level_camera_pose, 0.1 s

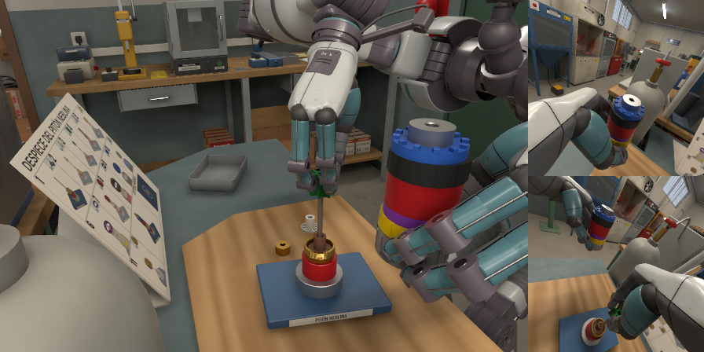R 71 216 468, 0 100 1, -55 0 -84, 14, tips 21 36 153, 34 67 154, 9 72 155. L 122 183 271, -66 67 33, 45 0 89, 50, tips 22 -22 153, 34 -92 155, 9 -93 154. Camera 427, -2 41 91, 100 4 0
R518554367500600501445500416014t500500500i500500500m500500500 L530546318434567533545500589050t500500500i500500500m500500500

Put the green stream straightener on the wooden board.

R520546361500600501441500419000t500509498i499496499m500495498 L531545318434567533545500589035t504471493i498517496m499514496
